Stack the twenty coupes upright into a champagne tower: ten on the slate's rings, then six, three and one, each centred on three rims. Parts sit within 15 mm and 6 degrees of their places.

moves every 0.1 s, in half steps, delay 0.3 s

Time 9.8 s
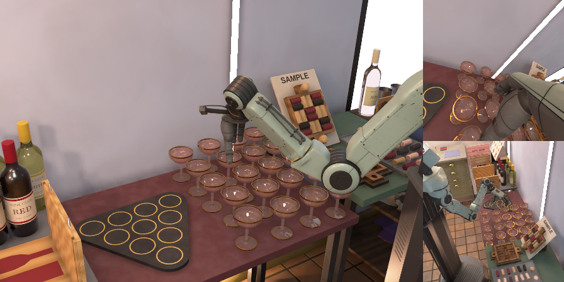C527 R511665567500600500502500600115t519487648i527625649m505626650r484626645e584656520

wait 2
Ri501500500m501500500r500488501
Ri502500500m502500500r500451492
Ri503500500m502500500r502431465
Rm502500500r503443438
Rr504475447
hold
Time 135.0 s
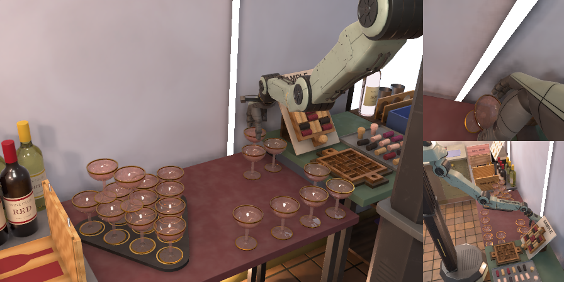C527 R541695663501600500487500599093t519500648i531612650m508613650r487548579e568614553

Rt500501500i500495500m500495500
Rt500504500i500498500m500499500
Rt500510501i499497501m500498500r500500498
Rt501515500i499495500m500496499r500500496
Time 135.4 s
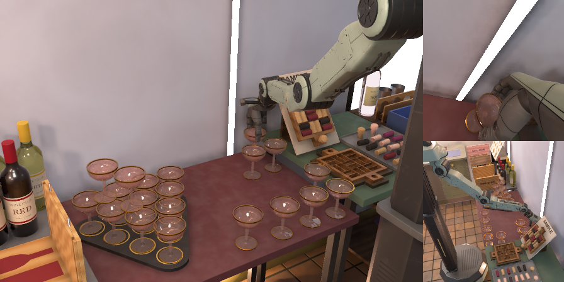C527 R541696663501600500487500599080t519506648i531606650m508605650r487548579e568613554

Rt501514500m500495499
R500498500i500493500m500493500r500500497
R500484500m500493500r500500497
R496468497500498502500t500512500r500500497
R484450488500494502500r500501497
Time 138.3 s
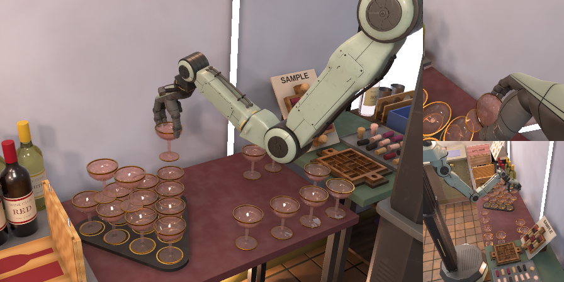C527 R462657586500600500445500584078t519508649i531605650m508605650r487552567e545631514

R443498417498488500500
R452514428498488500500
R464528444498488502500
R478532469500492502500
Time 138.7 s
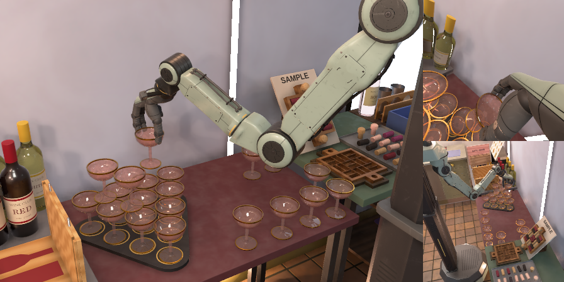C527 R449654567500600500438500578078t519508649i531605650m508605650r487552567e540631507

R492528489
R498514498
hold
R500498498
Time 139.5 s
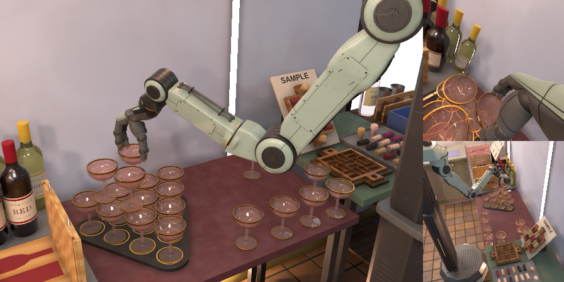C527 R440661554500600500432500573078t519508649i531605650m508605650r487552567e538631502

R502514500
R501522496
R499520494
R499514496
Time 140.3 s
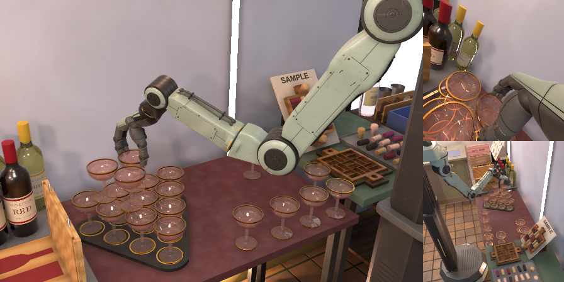C527 R440665553500600500431500572078t519508649i531605650m508605650r487552567e540632501

hold
Rt500499500i500501500m500501500
Ri500502500m500501500
Rt500498500i500503500m500503500
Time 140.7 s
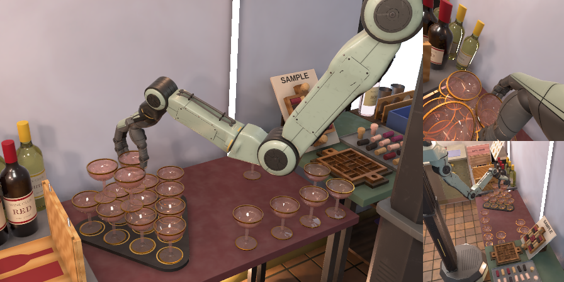C527 R440666553500600500431500572081t519506649i531605650m508606650r487552567e540632501

Rt500498500i500502500
Rm500501500r500499501
Rr500498505
R502492500r500497508
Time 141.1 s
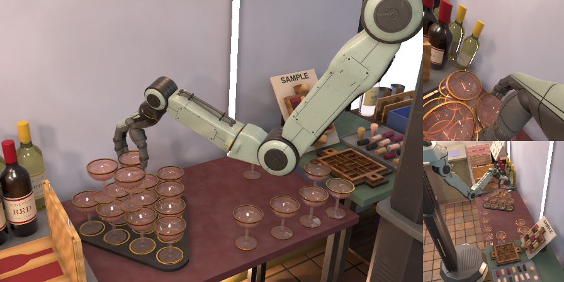C527 R440666553500600500431500572085t519505649i531608650m508609650r487552567e540632501

R502478500r500497508
R515472510500502500500t500496500i500504500m500503500r500499506
R538476530500506500500i500505500m500504500r500500504
R562490545500510500500
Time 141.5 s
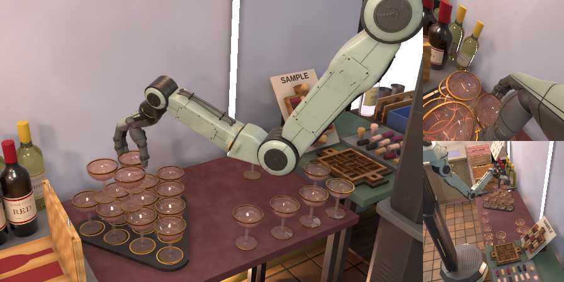C527 R440665553500600500431500572086t519504649i531608650m508609650r487549574e540632501

R577504556500510500500
R582512560500510500500t500499500
R582516560498510500500
R582520560500508498500
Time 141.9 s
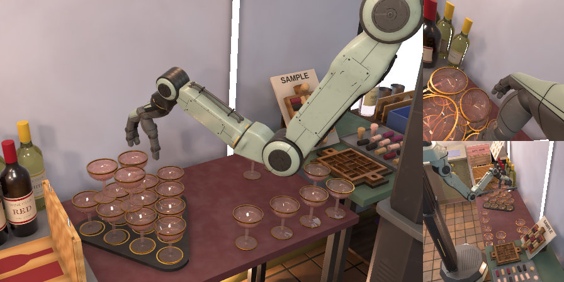C527 R450661560500600500435500576094t519500649i531613650m508613650r487549579e543634503

R582522560500510498500
R580524560500510500500
R582522562500510500500
R584524563500510498500
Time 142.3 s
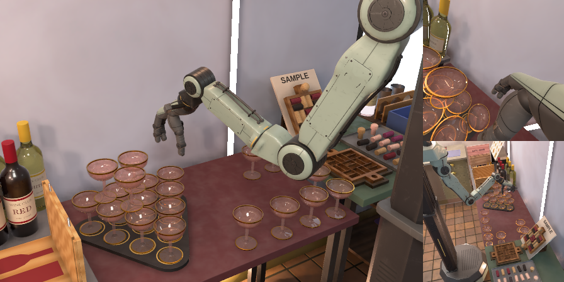C527 R468665574500600500440500580095t519499649i531613650m508613650r487549579e554637504

R582524560502510498500
R580524560502510500500
R580524560500510500500
R582526558500510498500
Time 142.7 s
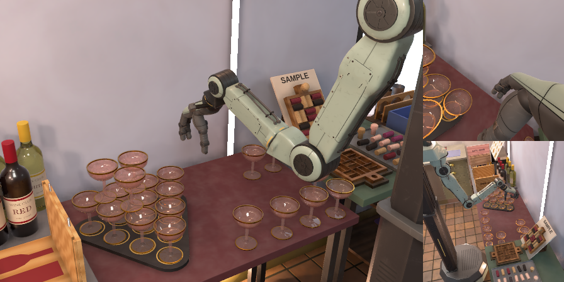C527 R487670588500600499447501585095t519499649i531613650m508613650r487549579e562639506

R582526558502510498500
R580526560502510500500
R582526560500510500500
R580526560500510498500
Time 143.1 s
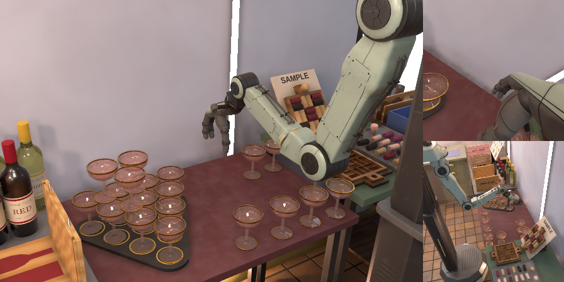C527 R505676601500600499453501588095t519499649i531613650m508613650r487549579e568640507

R580528560502510498500
R573528553502510500500
R564526546500510500500
R547522535500508498500
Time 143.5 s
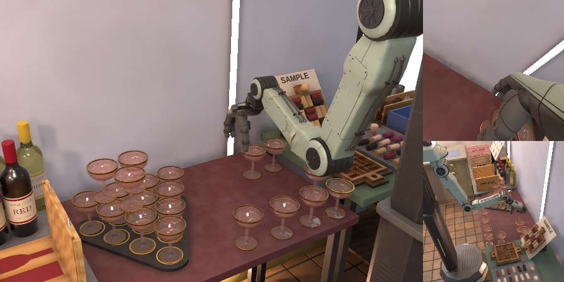C527 R523682615500600499460501592095t519499649i531613650m508613650r487549579e572640511

R529520522502506498500
R514514512
hold
hold
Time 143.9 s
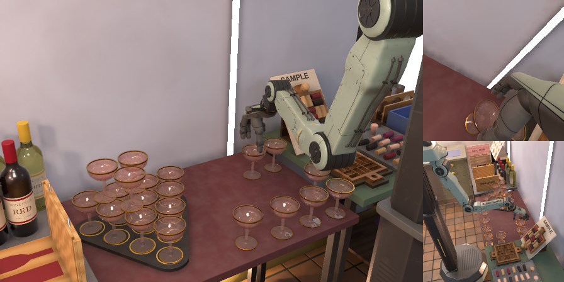C527 R535687624500600499466501594095t519499649i531613650m508613650r487549579e575639516

hold
hold
R500516500
R502530498t500502500i500499500m500499500
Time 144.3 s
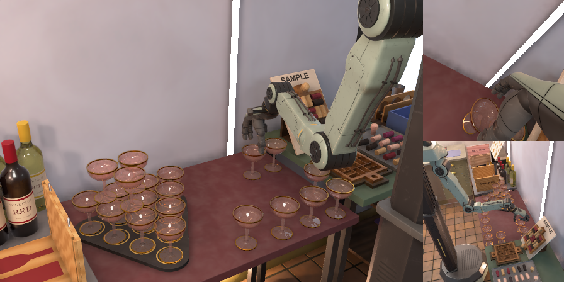C527 R537689625500600500467500594095t519499649i531613650m508613650r487549579e575638516

R502532498t500503500
R500528500t500507501i499497501m500497500r500500498
R500520500t500502500i500498500r500500501
Rt500504500i500495500m500495500r500500501
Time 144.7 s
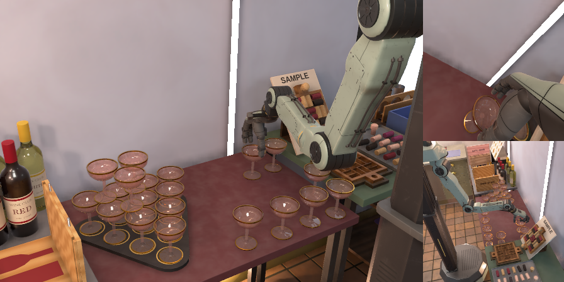C527 R537693625500600500467500594094t519500649i531613650m508613650r487549579e575639516

R500502500t500506499i500493499m500493499
Rt500503500i500491500m500495500
Rt500498500i500501500m500495500
Rt500504500i500499500m500499500r500500499
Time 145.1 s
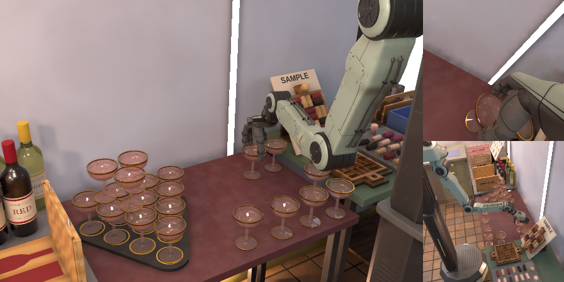C527 R537696625500600500467500594084t519505649i531608650m508608650r487549580e575639516

Rt501512500i499498500m500498500r500500497
Rt501516500i499494500m500496499r500500496
Rt501513500m500494499r500500496
Rt500513500i500492500m500492499r500500497
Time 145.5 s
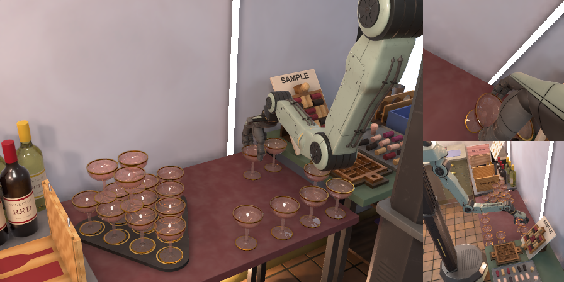C527 R537696625500600500467500594080t519506649i531606650m508605650r487549579e575639516

Rr500500497
Rr500500497
R502498500r500501497
Rr500501497
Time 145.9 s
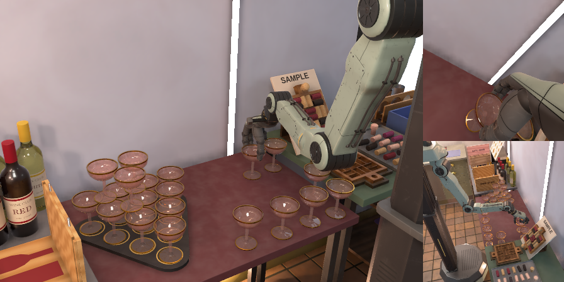C527 R537697625500600500467500594078t520508649i531605650m508605650r487549574e575639516

hold
Rr500501497
R498492498
R498478498
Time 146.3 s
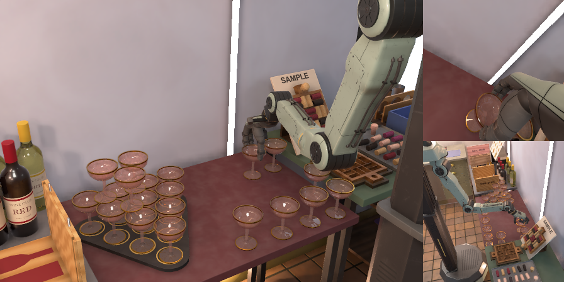C527 R537696625500600500467500594078t519508649i531605650m509605650r487550570e575639516

R491464491r500501499
R477452474500502500500
R460450456500504500500
R444452441
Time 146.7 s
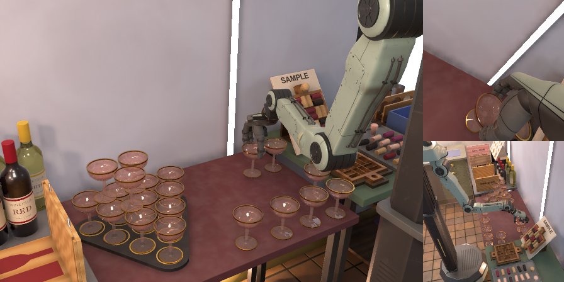C527 R537693625500600500467500594078t519508649i531605650m509605650r487551568e575639515

R437454432498502500500
R435458430498504500500
R435462430
R435462430498502500500
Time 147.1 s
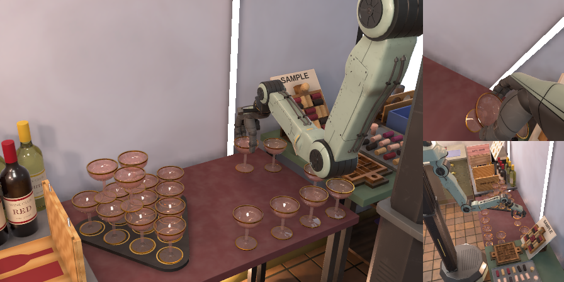C527 R527683614500600500469499595078t519508649i531605650m509605650r487551567e574640510

R435464430498502500500
R434466428500504500500
R434466428
R433464430498502500500
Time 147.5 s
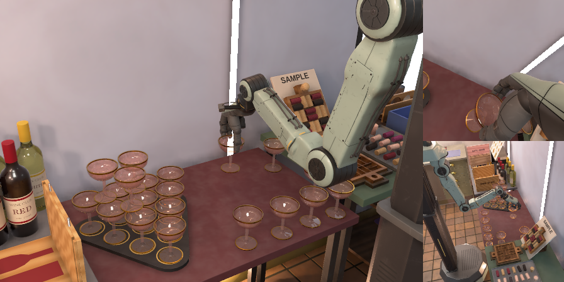C527 R513674599500600500471500596078t519508649i531605650m509605650r487551567e572642503

R433466430498502500500
R433466430498504502500
R434468428
R434470428498502500500
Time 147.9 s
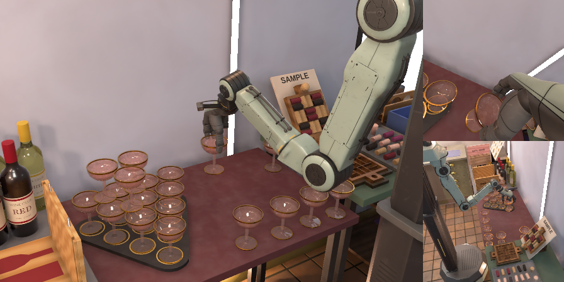C527 R498666583501600501474499597078t519508649i531605650m509605650r487551567e568642499

R432472427498502500500
R432474427498502500500
R432478425498502500500
R434484428500504500500
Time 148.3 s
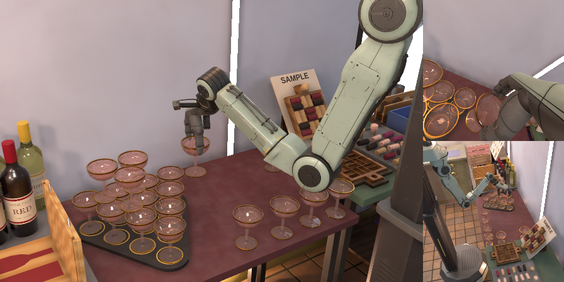C527 R484660566500600501476500597078t519508649i531605650m509605650r487551567e562641497

R439496435
R448508444498502502500
R465518461498502502500
R483522479
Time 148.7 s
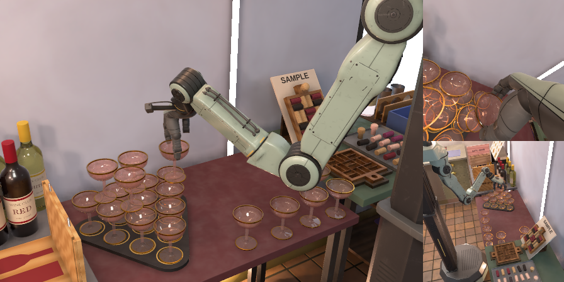C527 R469656550500600501479499598078t519508649i531605650m509605650r487551567e552639495

R495518493
hold
hold
R500498500
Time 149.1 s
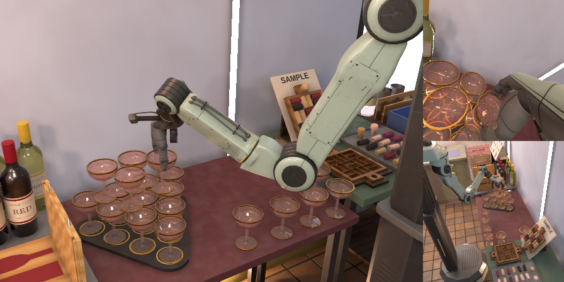C527 R462660543500600500480500598078t519508649i531605650m509605650r487551567e548637492

hold
R498506500
R496518499
R494524499500502500500
R494520499
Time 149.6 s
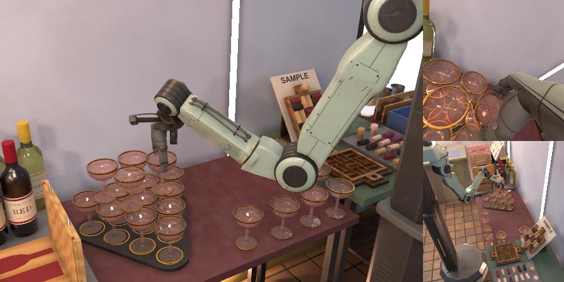C527 R462661543500600500480500598078t519508649i531605650m509605650r487551567e549638492

R496512499500500500500
R498506500
R500504500t501507500i500496500m500497500
Rt500501500i500499500m500499500
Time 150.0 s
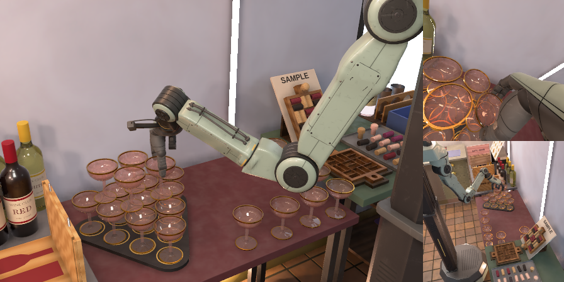C527 R461665542500600500481500598078t519508649i531605650m509605650r487551567e549638492

Rt500499500i500501500m500501500
hold
Rt500499500i500501500m500501500
Ri500502500m500501500
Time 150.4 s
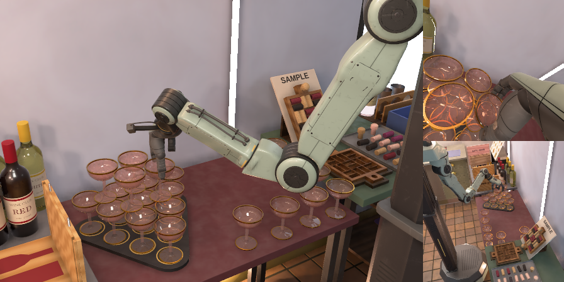C527 R461666542500600500481500598080t519507649i531606650m509605650r487551567e549638492

Rt500498500i500503500m500503500
Ri500502500m500502500
R502492500r500500501
R502476500r500498506
R512464512500496500500t500496500i500503500m500503500r500497508
R532462531500492500500t500495500i500504500m500505500r500498508
R553472552500488500500r500499506
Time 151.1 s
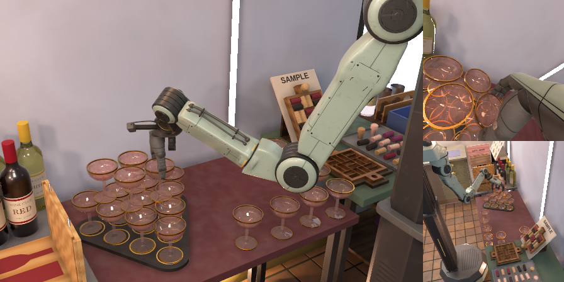C527 R461665542500600500481500598086t519504649i531609650m509608650r487551568e549638492

R569488569500486500500r500500504
R576504576500488500500
R576512576500488500500r500500501
R576518574500486498500
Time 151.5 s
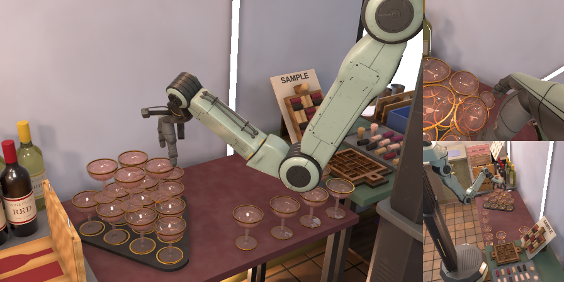C527 R469658551500600500473500596094t519499649i531613650m509613650r487548578e552639494

R576520574502486498500
R576522576502488500500
R576524576500488500500
R576524576500488500500
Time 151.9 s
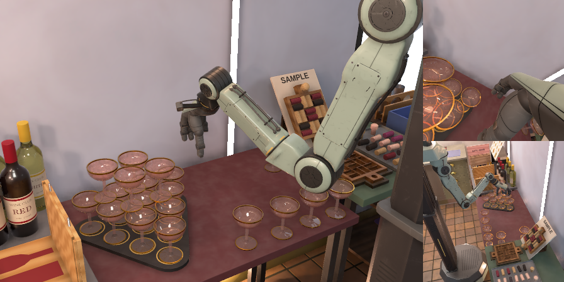C527 R486661568501600499463501593095t519499649i531613650m509613650r487548579e563641497

R574524573502488500500
R574526573502488500500
R576526574502488500500
R576526574502488500500
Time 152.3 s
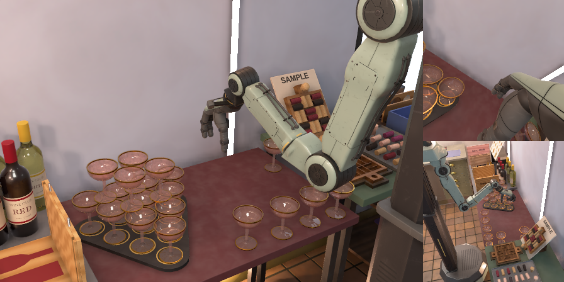C527 R503666585500600499454501589095t519499649i531613650m509613650r487548579e570642499

R576526574502488498500
R574524575502488498500
R574526573500488500500
R574526573500488500500
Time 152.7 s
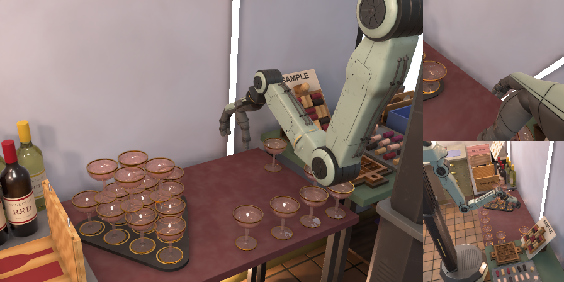C527 R520672601500600500446500584095t519499649i531613650m509613650r487548579e574642504

R576528574502488500500
R574528573502488500500
R574528573500488498500
R569528569502486498500
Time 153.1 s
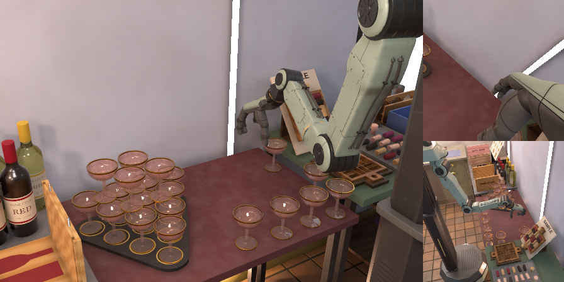C527 R536678618500600499437500578095t519499649i531613650m509613650r487548579e577639514

R560528559502486500500
R544524543500490500500
R528520528502494498500
R514514514
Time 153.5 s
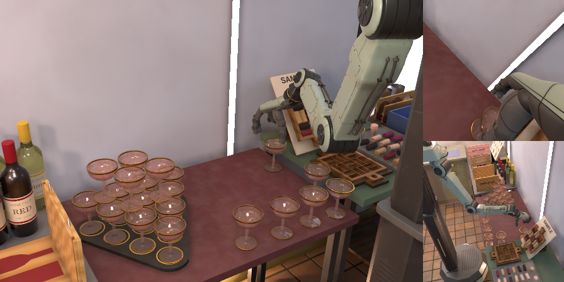C527 R552685634500600500429500571095t519499649i531613650m509613650r487548579e582633529

R505504505
R500500500500500500500
hold
hold
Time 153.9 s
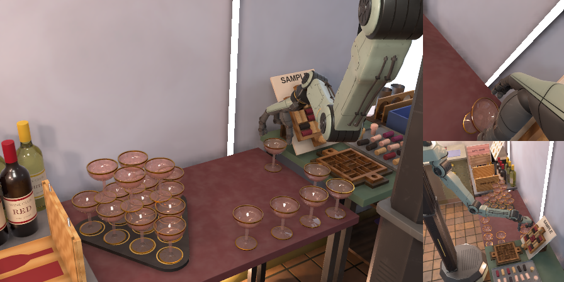C527 R558689640500600500427500568095t519499649i531613650m509613650r487548579e584629537

R500516500
R498530500t500502500i500499500m499499500
R498532500t500504500i499498500m499498500
R498526500t500501500
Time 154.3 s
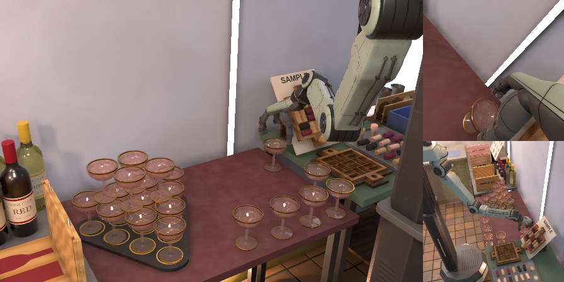C527 R558689640500600500426500568095t519499649i531613650m509613650r487548579e585629537

R498518500t500503500i500496500m500496500
R500508500t500506500i500493500m500493500
R500502500t500509500i500495500m500490500
Rt500505500i500495500m500495500
